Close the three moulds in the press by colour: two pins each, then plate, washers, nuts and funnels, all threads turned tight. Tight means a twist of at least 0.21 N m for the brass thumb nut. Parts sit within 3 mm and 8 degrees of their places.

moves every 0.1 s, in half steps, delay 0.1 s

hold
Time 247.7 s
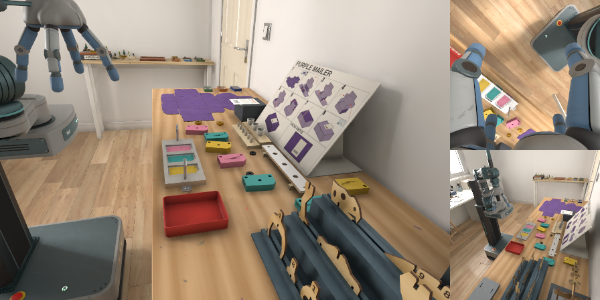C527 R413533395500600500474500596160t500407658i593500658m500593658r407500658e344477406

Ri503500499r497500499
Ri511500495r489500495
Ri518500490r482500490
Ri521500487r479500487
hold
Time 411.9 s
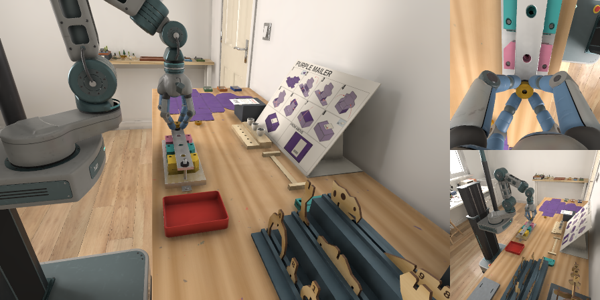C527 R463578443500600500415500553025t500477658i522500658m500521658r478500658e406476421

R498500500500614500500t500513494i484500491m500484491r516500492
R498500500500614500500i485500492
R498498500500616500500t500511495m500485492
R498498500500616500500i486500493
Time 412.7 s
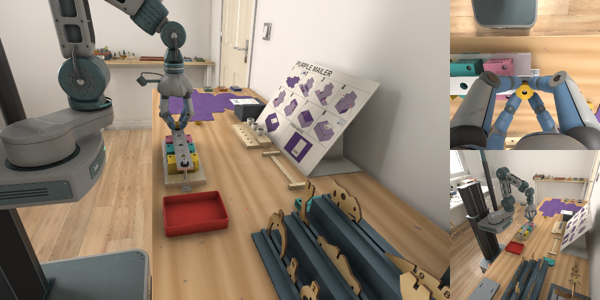C527 R464578443500600500569500573022t500479658i520500657m500520657r479500657e404475428

R498498498500614502500
R498498500502614500500
R498498500502614500500
R498498500500614500500
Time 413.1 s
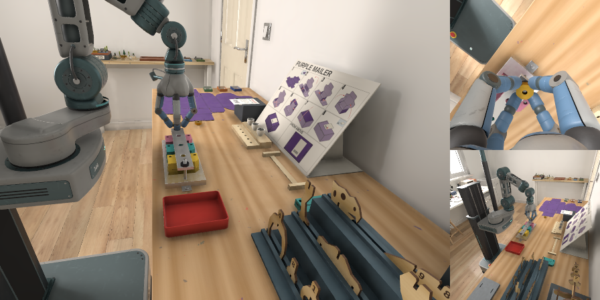C527 R464578443500600500600500509022t500479657i521500657m500521657r479500657e404475429

R498498500500614502500
R498498500500614500500
R498498500500614500500
R498498500500616500500
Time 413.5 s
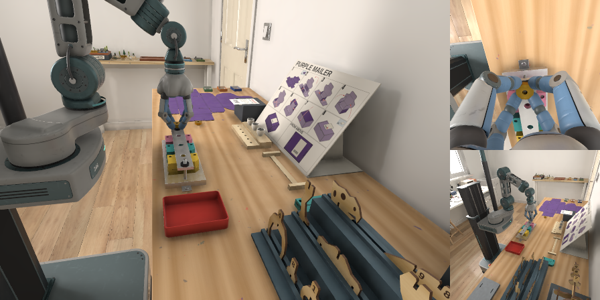C527 R464578443500600500574500432022t500479657i521500657m500521657r479500657e404475430

R498498500500616500500
R498498500500614500500
R498498500500614500500
R498498500500614498500
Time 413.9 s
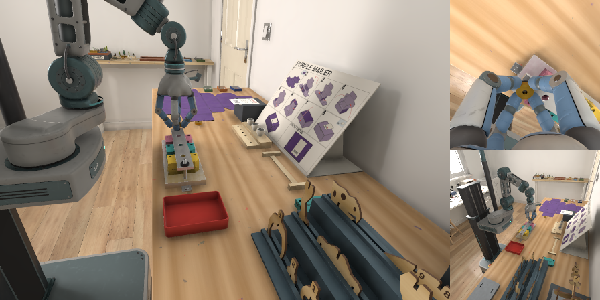C527 R464578443500600500499500400022t500479657i521500657m500521657r479500657e404475431

R498498500500614498500
R498498500500614500500
R498498500500608500500
R498498500500568500500
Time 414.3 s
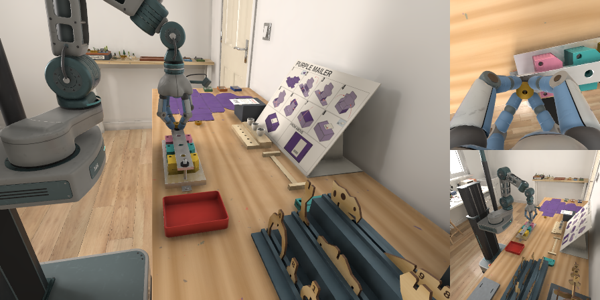C527 R464578443500600500425500433022t500479658i521500657m500520657r479500657e403476431

R498498500500526500500
hold
hold
R498498500500488500500t500508497i489500495m499488495r511500495
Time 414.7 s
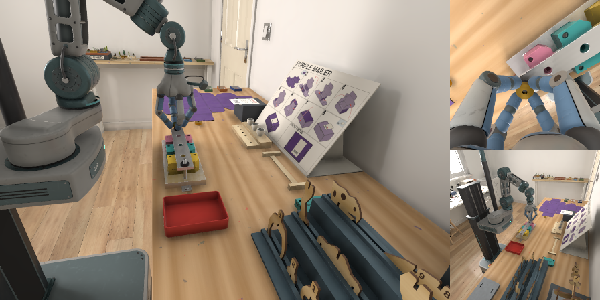C527 R463578443500600500409500459022t500479658i521500657m500520657r479500657e403476432

R498498500500470500500t500503499i496500498m500496498r504500498
R498498500500434500500t500499500i501500500m500501500r499500500
R500498500500400500500t500497500i503500500m500503500r497500500
R500498500500380500500t500496500i504500500m500505500r495500500e501500504
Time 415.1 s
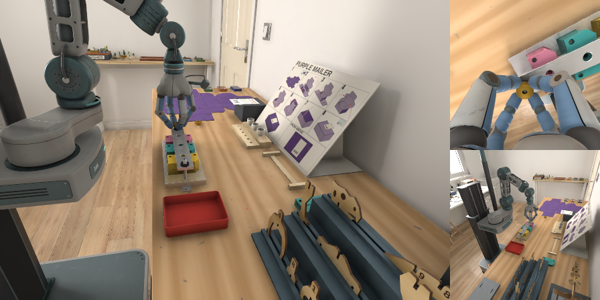C527 R463578443500600500420500440024t500478658i522500657m500521657r479500657e403475431

R500500500500378500500r496500500
R498500500500380500500
R502500500500380500500
R502500500500380500500
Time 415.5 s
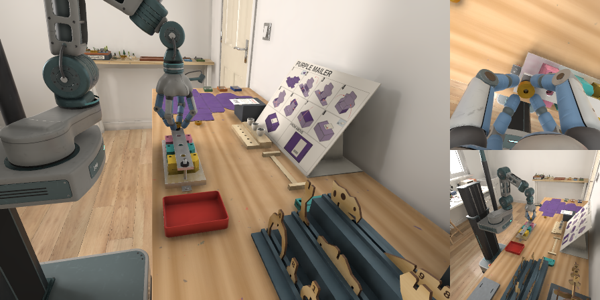C527 R463578443500600500494500400033t500474658i526500658m500526657r474500657e403475432

R500500500500380500500
R500500500500380500500
R500500500500380500500
R500500500500380500500
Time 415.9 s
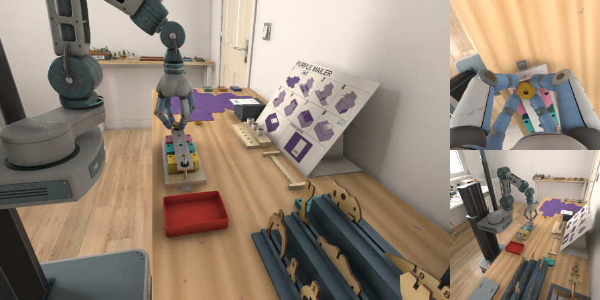C527 R463578443500600500573500431033t500474658i526500658m500526657r474500657e403475430

R500500500500380500500t500500499m500501500
R500500500500380500500i501500500
R500500500500380500500e500502500
R500500500500382500500
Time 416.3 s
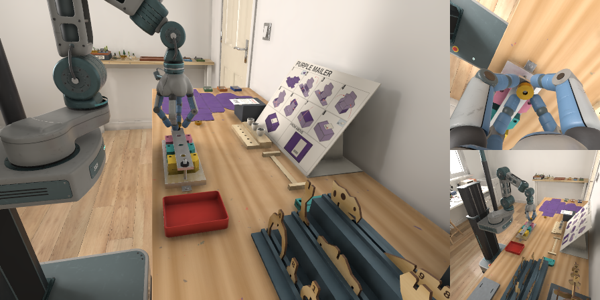C527 R463578443500600500599500512034t500474657i526500658m500527657r474500657e404475429

R500498500498382500500
R502500498498380500500
R502500500500380500500
R500500500500380500500
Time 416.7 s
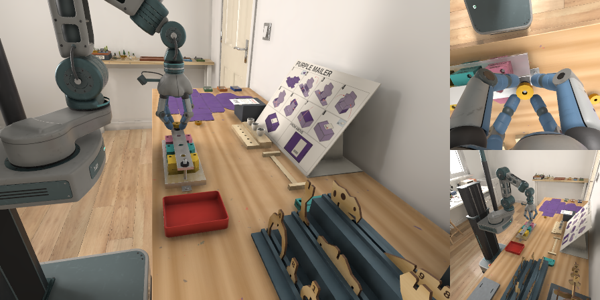C527 R463578443500600500555500583034t500474657i527500658m500527658r474500657e404475428

R498500500500380500500
R500500500500380500500
R500500500500380500500e502500489
R500500500500380500500e500500498
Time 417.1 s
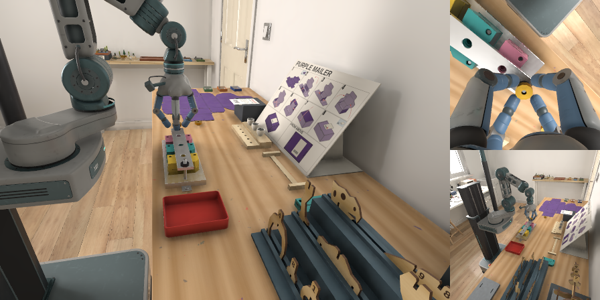C527 R463578443500600500461500592034t500474657i527500658m500527658r474500657e405475424

R498500500500380500500
R500500500500382500500e502500491
R502500498500386500500
R500498500500412500500
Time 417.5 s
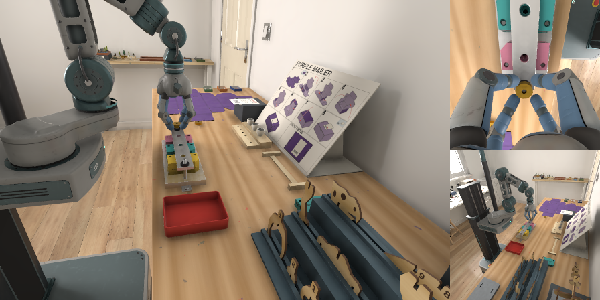C527 R463578443500600500408500540034t500474657i527500658m500527658r474500657e405475423

R500498500500440500500
R500500500500454500500
R500500500500458500500
R500500500500458500500e509502472
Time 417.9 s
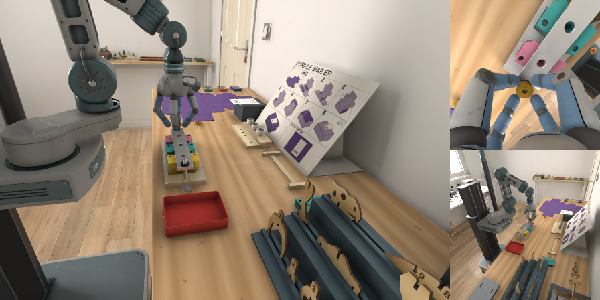C527 R463578443500600500401500489034t500474657i527500658m500527658r474500657e406475421

R500500500500466500500e516504458
hold
R500500498500496500500
hold
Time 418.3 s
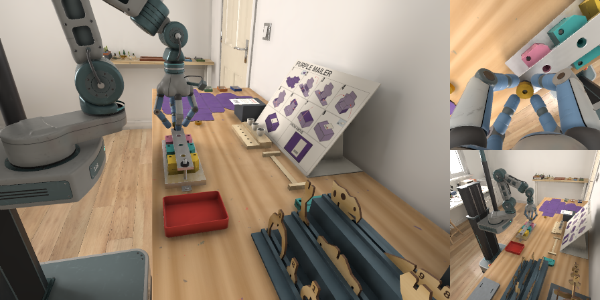C527 R463578443500600500406500467034t500474657i527500658m500527658r474500657e408476415

hold
R500500500502512500500t500504500i495500500m500495500r505500500
R500500500500528500500
R500500500500564500500t500504500i495500500m500495500
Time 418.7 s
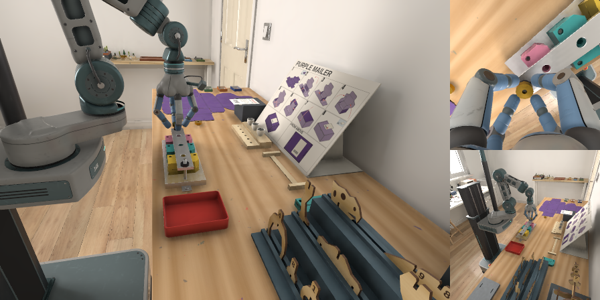C527 R463578443500600500405500469033t500474657i526500658m500526658r474500657e408476415

R500500500500598500500t500499500i495500500m500495500r505500500
R498500500500616500500i494500500m500495500r499500500
R500500500500620500500t500501500i498500500m500499500r501500500
R500500500500620500500t500506498i493500496m500494497r507500497
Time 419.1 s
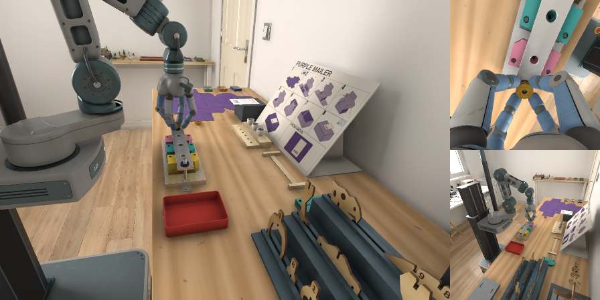C527 R463578443500600500409500541027t500475658i522500659m500521658r477500658e406476420

R500500500500620500500t500509496i488500493m500489494r514500494
R500500500500620500500t500511495i484500491m500484492r517500492
R500500500500620500500e495496525
R500498500500620500500t500509496
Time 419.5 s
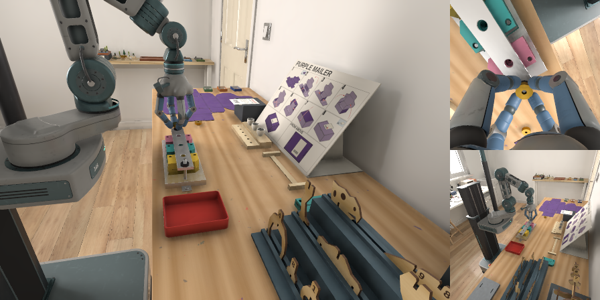C527 R463578443500600500462500593023t500478657i520500657m500520657r478500658e405476422

R500498500500620500500i486500493
R500498498500620500500
R500498498500620500500
R498498498500620500500
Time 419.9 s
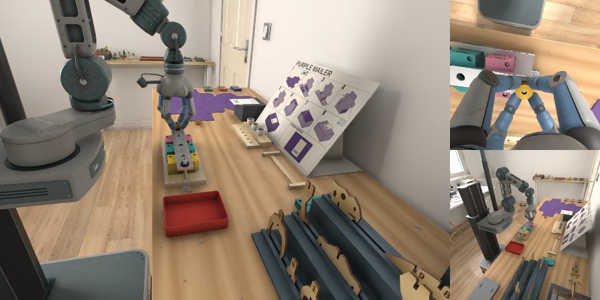C527 R464578443500600500547500589023t500478657i520500657m500520657r478500658e404475426

R498498498500620500500
R498498498500620502500
R498498498500620502500
R498498498500620500500
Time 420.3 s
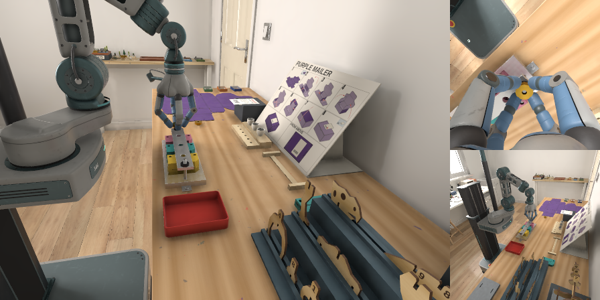C527 R464578443500600500598500521023t500478657i520500657m500520657r478500658e404475428

R496498499500620500500
R496498499500618500500
R496498501500618500500
R496498501500620500500
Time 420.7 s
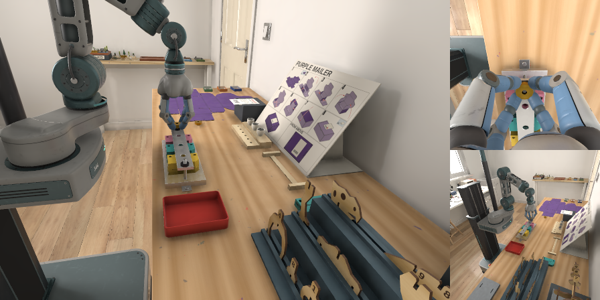C527 R464579443500600499572500431023t500478657i520500657m500520657r479500657e404475430

R496498501502620500500
R496498501502620500500
R496498501500620500500i486501493r516501492
R496498503500618500500
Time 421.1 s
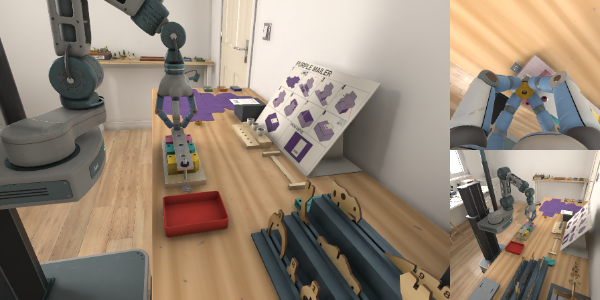C527 R464579443500600500504500400023t500478657i521500657m500520657r479500657e404475431

R498498502500618500500
R498498502500620500500
R498498502500612500500i486501493r516501492
R498498502500570500500i486501493r516501492
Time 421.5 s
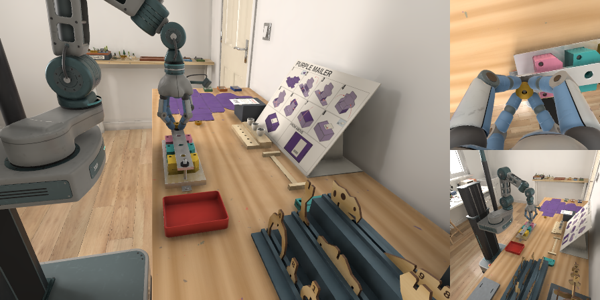C527 R464579443500600500426500433023t500478657i521500657m500520657r479500657e404475431

R498498502500526500500i486501493r516501492
Ri486501493m501486492r516501492
Ri486501493m501486492r516501492
Rt500507497i489501495m501489494r512501494
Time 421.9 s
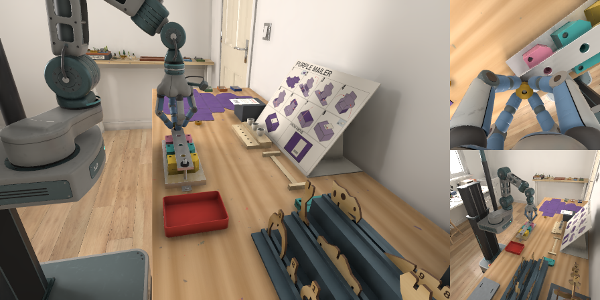C527 R463579443500600500409500459023t500478657i521500657m500520657r479500657e403475432

R498498502500488500500t500502499i496500498m500496498r504500498
R498498502500470500500t500499500i501500500m500501500r499500500
R498498502500434500500t500497500i503500500m500503500r497500500
R500498502500400500500t500497500i503500500m500504500r496500500
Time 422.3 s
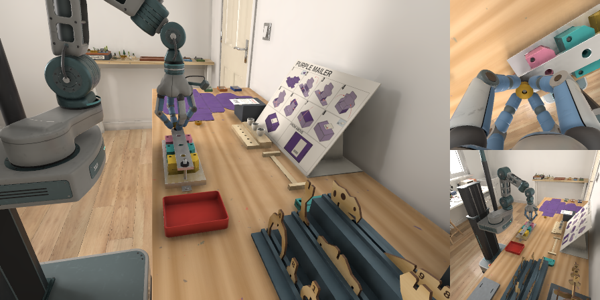C527 R463579443500600500416499446025t500477657i522500658m500521657r478500657e403475431

R500500500502382500500m500503500r497500500e498502502
R500500500502380500500
R498500500500380500500t500501500
R502500500500380500500t500501500
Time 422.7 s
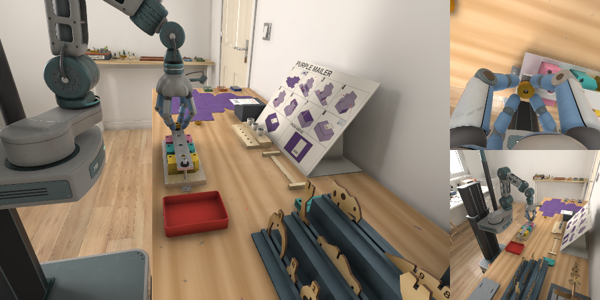C527 R463578443500600500483500401031t500474657i525500658m500524657r475500657e403475431

R502500500500380500500
R500500500500380500500
R500500500500380500500
R500500500500380500500
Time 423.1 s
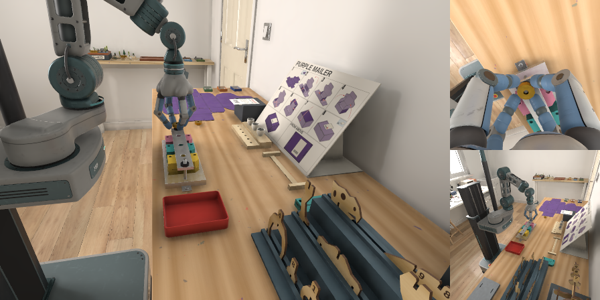C527 R463579443500600500573500431031t500475657i525500658m500525657r475500657e404475430

R500500498500380500500
R500500500500380500500
R500500500500380500500i501500500m500501500r499500500
R500500500500380500500t500499500i502500500m500502500
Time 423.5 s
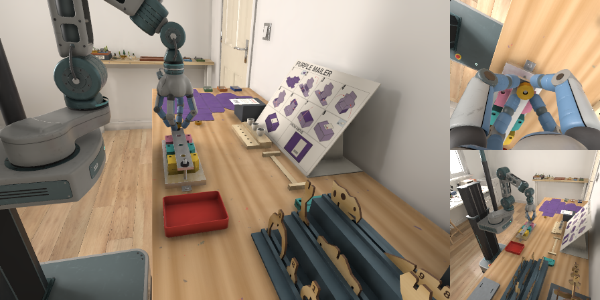C527 R463579443500600500600500501031t500475657i525500658m500525657r475500657e404475429

R500498500498382500500e502500498
R500500500498382500500r499500500
R500500500500380500500t500499501
R502500498500380500500
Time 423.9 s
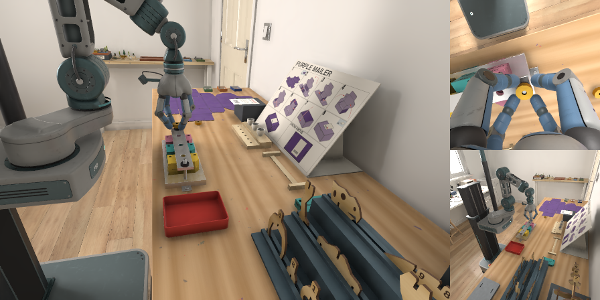C527 R463579443500600500555500583034t500474657i527500658m500527657r474500657e404475427

R500500498500380500500
R498500500500380500500e501500496
R500500500500380500500
R500500502500380500500e500500502
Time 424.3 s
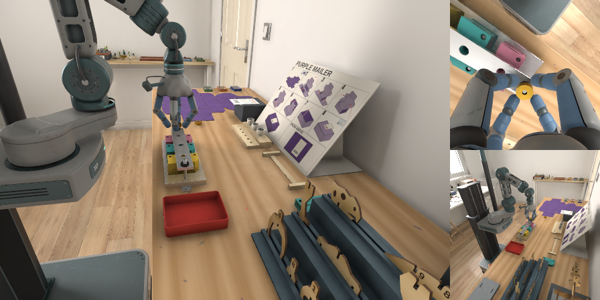C527 R463579443500600500482500598034t500473658i527500658m500527657r473500658e405475425

R502500500500380500500
R500498500500382500500e501500496
R500498500500382500500
R500500500500386500500
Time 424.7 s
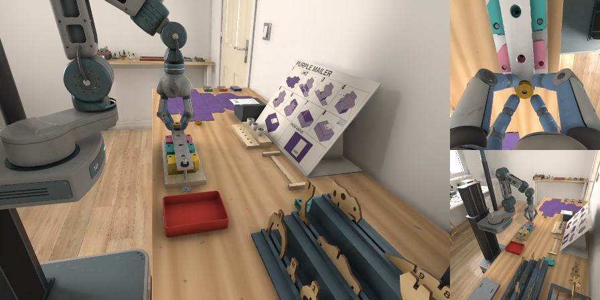C527 R463578443500600500413500550034t500473658i527500658m500527657r473500658e405475424

R500502498500410498500
R500500498500440498500
R498500500500454500500
R500500500500458500500
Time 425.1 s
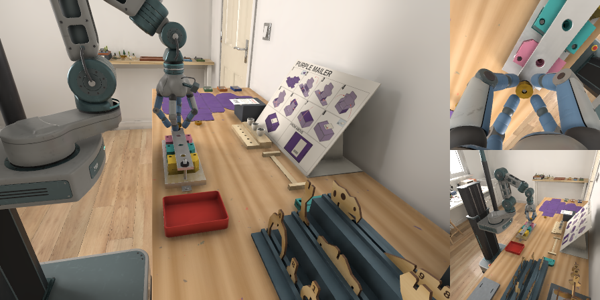C527 R463578443500600500400500493034t500473658i527500658m500527657r473500658e406475421

R502500500500458500500e511502471
R500498500500466500500e516504458
hold
hold
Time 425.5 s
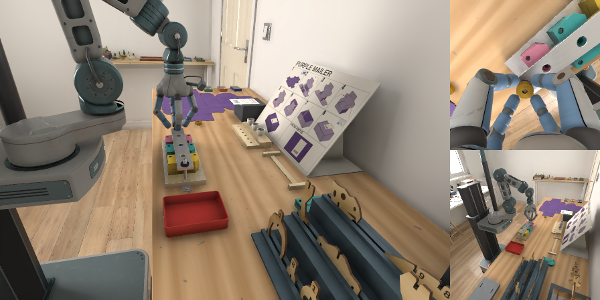C527 R463578443500600500406500467034t500473658i527500658m500527657r473500658e408476416

R498500500500500500500
hold
hold
R500500500500512500500t500506500i495500500m500495500r505500500
